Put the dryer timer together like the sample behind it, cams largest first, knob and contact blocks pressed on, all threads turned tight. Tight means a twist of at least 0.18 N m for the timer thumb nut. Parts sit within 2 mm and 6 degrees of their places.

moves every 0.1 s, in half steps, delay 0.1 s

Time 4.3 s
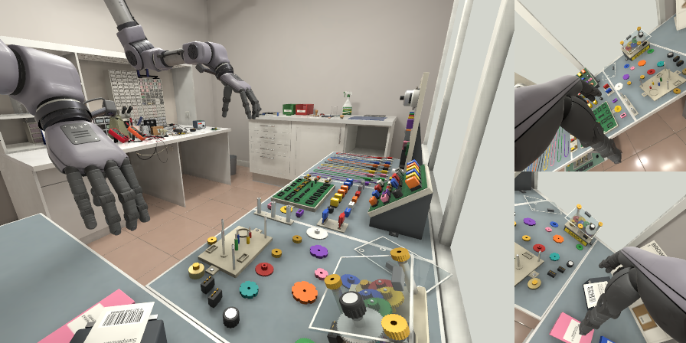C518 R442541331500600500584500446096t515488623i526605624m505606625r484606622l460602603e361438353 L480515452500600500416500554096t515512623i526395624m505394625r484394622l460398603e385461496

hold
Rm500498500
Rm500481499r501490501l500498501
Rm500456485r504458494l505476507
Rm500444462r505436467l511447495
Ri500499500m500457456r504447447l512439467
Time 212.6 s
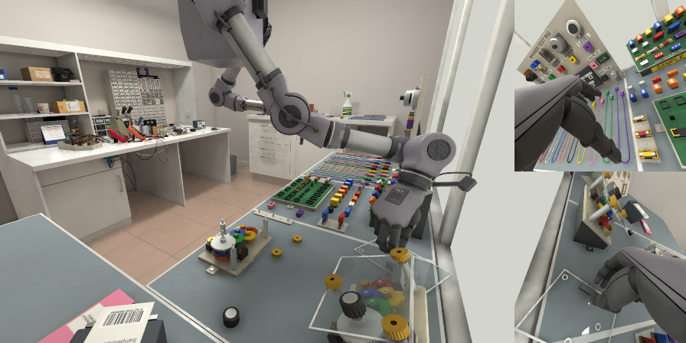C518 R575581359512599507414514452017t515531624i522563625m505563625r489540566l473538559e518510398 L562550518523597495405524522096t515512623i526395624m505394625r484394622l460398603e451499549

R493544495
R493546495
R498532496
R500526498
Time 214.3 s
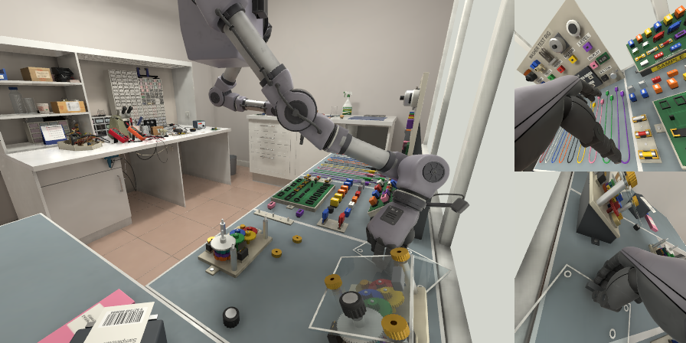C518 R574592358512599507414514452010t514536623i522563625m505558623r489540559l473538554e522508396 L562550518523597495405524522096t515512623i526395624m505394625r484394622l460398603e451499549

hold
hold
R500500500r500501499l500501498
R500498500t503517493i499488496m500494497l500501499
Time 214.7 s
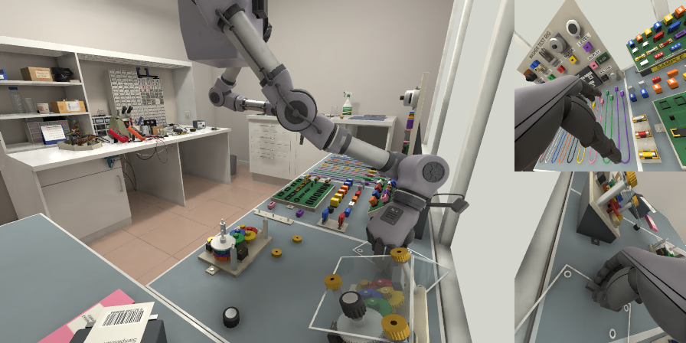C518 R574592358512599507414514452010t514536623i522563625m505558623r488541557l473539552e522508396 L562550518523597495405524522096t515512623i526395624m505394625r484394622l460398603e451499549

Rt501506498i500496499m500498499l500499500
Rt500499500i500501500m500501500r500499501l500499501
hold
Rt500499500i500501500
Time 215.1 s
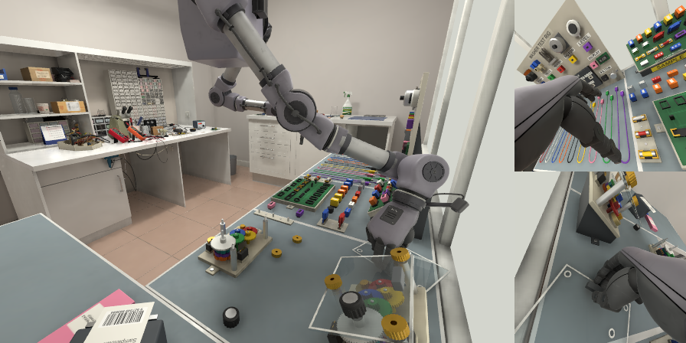C518 R574592358512599507414514452012t514534623i522564625m505559624r488541557l473538552e521508396 L562550518523597495405524522096t515512623i526395624m505394625r484394622l460398603e451499549

Ri500502500m500501500
Rt500497500i500503500m500503500
Ri500502500
Ri500501500l500500501
Rt501497501i500499500m500502501r500499504l500499503
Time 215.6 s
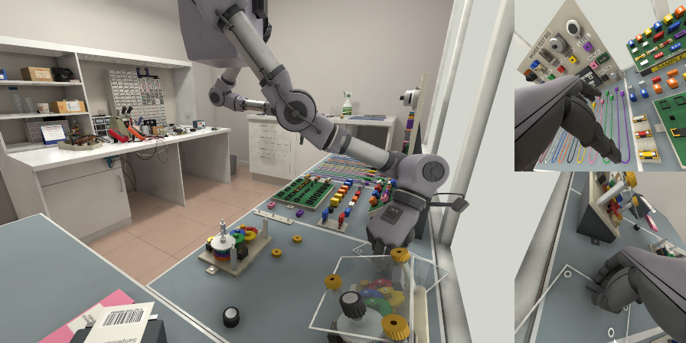C518 R574592358512599507414514452018t514531623i522566625m505562624r488541557l473538552e521508396 L562550518523597495405524522096t515512623i526395624m505394625r484394622l460398603e451499549

R500496500t501497501m500503501r500499506l500499505
R502478500i500499500l500499505
R502460500i500501500r500500505l500500504
R500452500t500499500i500501500
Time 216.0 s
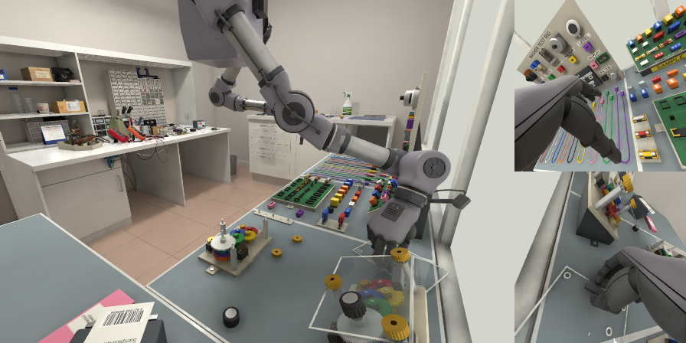C518 R574587358512599507414514452022t515528624i522566625m505565625r489540563l473537558e519510396 L562550518523597495405524522096t515512623i526395624m505394625r484394622l460398603e451499549

R500458500
R500476500r500500501
R500492500
hold
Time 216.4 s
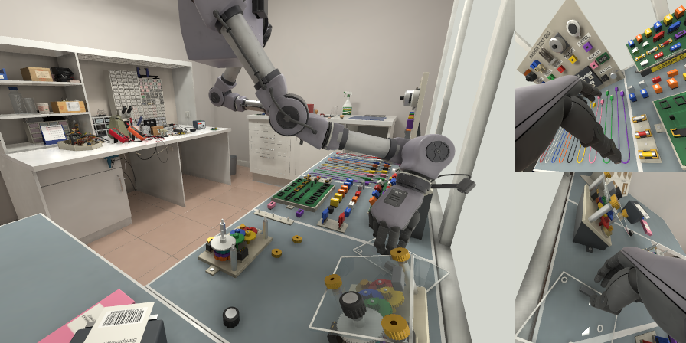C518 R574582358512599507414514452023t515528624i522566625m505566625r489540566l473538559e517511397 L562550518523597495405524522096t515512623i526395624m505394625r484394622l460398603e451499549

hold
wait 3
R500522500500496500500t500503500i500497500m500497500
R498542500500494500500t500504499i500498500m500499500
R496540501500494500500t501513497i500494499m500495499r500500498l500500498
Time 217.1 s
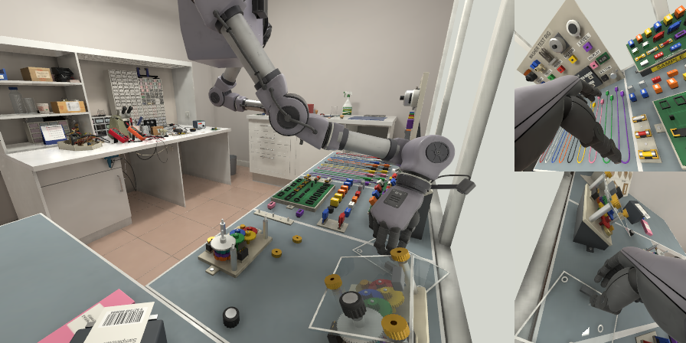C518 R574585358512599507414514450021t515529624i522565625m505564625r489540566l473538559e518510397 L562550518523597495405524522096t515512623i526395624m505394625r484394622l460398603e451499549

R498532498t500501500i500498500m500499500r500500501l500500501
R500524498t501505499i500497499m500497499r500500499l500500499
R500520500t500495502i500501501m500501501r500500501l500500501
R498512500t500496501
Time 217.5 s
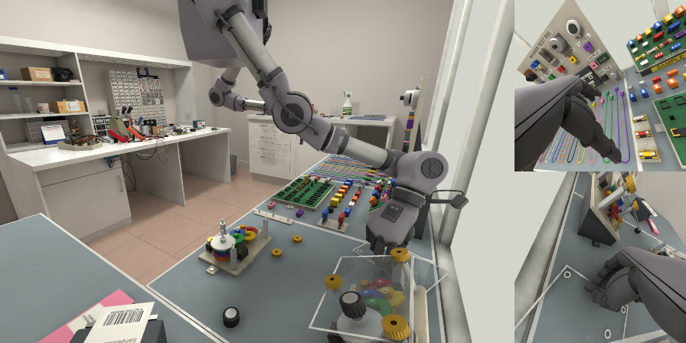C518 R574591358512599507415514448012t515534623i522561625m505562624r489540565l473538559e520509396 L562550518523597495405524522096t515512623i526395624m505394625r484394622l460398603e451499549

hold
R498504500
Rt500501500i500500501m500499500
Rt500505500i500497500m500495500
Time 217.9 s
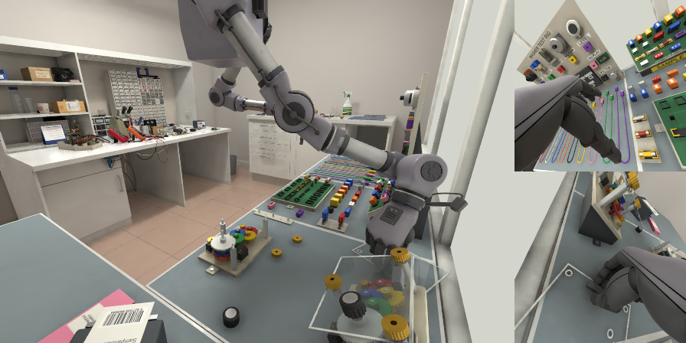C518 R574592358512599507415514448016t515530624i522560625m505562625r489540566l473538559e520509396 L562550518523597495405524522096t515512623i526395624m505394625r484394622l460398603e451499549

Ri500496500
Rt500504500i500496500m500495500
Rt500499500i500501500m500495500
Rt501507498i500498499m500498499
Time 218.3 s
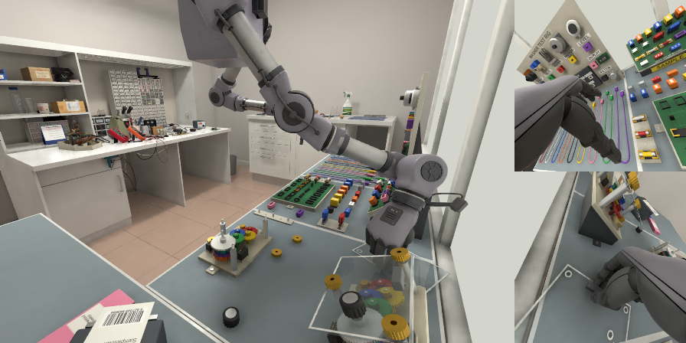C518 R574592358512599507415514448010t515532625i521557625m505557626r489540566l473538559e520509396 L562550518523597495405524522096t515512623i526395624m505394625r484394622l460398603e451499549

Rt502518494i500494498m500494497r500501498l500500498
Rt503528489i499489496m500491495r500500497
R498502502t503529488i499488495m500489494l500500497
Ri499487495m500488494r500500497
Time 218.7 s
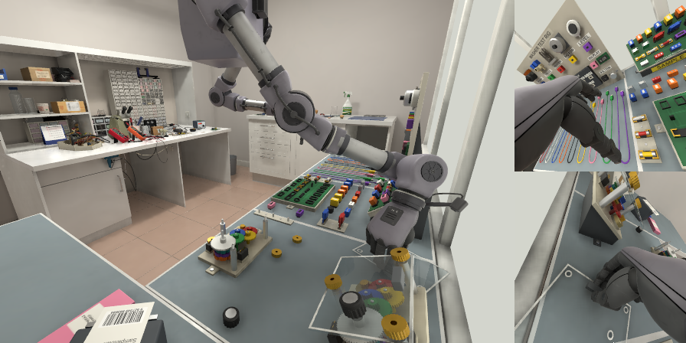C518 R574592358512599507415514448007t515535624i521557625m505557625r489540563l473538557e520509396 L562550518523597495405524522096t515512623i526395624m505394625r484394622l460398603e451499549

Rr500500497l500500498
Rl500500498
Rm500488494r500500497l500500498
hold
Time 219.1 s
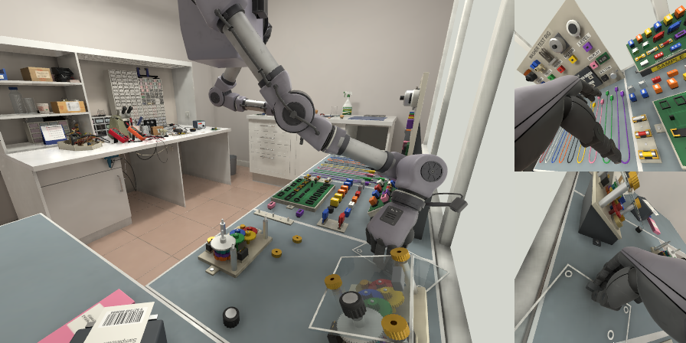C518 R574592358512599507415514448007t514535624i521556625m505557625r489540560l473538555e520509396 L562550518523597495405524522096t515512623i526395624m505394625r484394622l460398603e451499549

Rt504528488r500501497l500501498
R498500500
R496490501
R494480501502498500500r500501499l500501498
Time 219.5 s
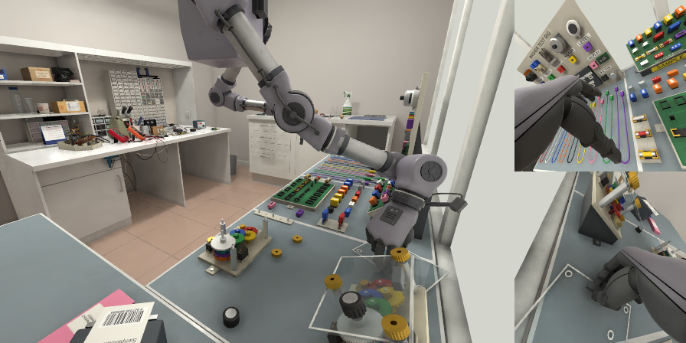C518 R574592358512599507415514448007t515535624i521557625m505557625r488541557l473538553e520509396 L562550518523597495405524522096t515512623i526395624m505394625r484394622l460398603e451499549

R492480499502494500500
R486484498500488500500
R473486497500480500500r500501499l500501499
R461486497500472500500
